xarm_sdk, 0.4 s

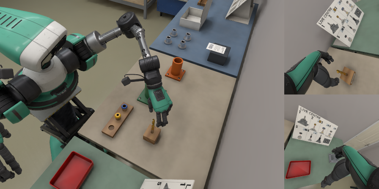R 414 -295 1234, 0 0 -100, 93 -36 0, 96, tips 15 -12 123, 21 106 124, 4 106 125, -13 107 122, -28 104 102. L 607 117 1060, -1 0 -100, -88 47 1, 58, tips 15 -10 124, 24 -83 126, 6 -83 125, -9 -40 66, -21 -39 59. Base. Camera 796 -253 1708, -36 52 -78, 81 59 1
right.set_servo_cartesian([414.4, -294.6, 1233.7, -180.0, 0.1, 68.9])
right.set_gripper_position(850)
right.move_thumb(15.0, -12.0, 123.1)
right.move_index(21.1, 105.6, 124.2)
right.move_middle(4.0, 106.3, 125.3)
right.move_ring(-12.5, 106.7, 121.6)
right.move_little(-28.1, 104.4, 102.2)
left.set_servo_cartesian([606.6, 117.4, 1059.8, 179.5, -0.3, -117.8])
left.set_gripper_position(511)
left.move_thumb(15.0, -10.3, 124.4)
left.move_index(24.0, -83.0, 125.7)
left.move_middle(6.4, -82.8, 125.2)
left.move_ring(-9.5, -40.2, 65.9)
left.move_little(-21.0, -39.2, 59.3)
base.move(0.0, 0.0, 0.0)

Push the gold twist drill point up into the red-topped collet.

right.set_servo_cartesian([413.8, -293.7, 1234.1, -180.0, 0.1, 68.9])
left.set_servo_cartesian([606.0, 117.6, 1053.2, 179.8, -0.2, -117.5])
left.set_gripper_position(505)
left.move_thumb(15.0, -11.3, 124.4)
left.move_index(24.0, -82.6, 125.7)
left.move_middle(6.4, -81.8, 125.2)
left.move_ring(-9.4, -40.1, 65.5)
left.move_little(-20.7, -39.0, 59.0)
base.move(0.0, -0.1, 0.0)
